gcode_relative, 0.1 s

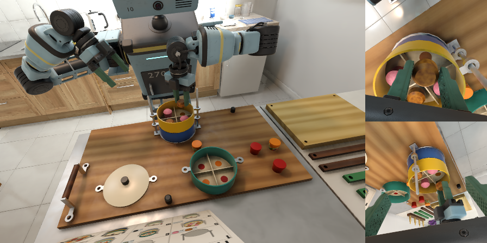R 352 -184 1139, 16 50 -85, -95 30 0, 110. L 386 35 1006, 0 0 -100, 71 70 0, 37. Base. Camera 973 -30 1410, -75 8 -66, 16 98 -7

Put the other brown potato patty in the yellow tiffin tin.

T2 G91 G1 X0.1 Y-0.7 Z-11.2 A0.0 B0.0 C0.0 S36.0
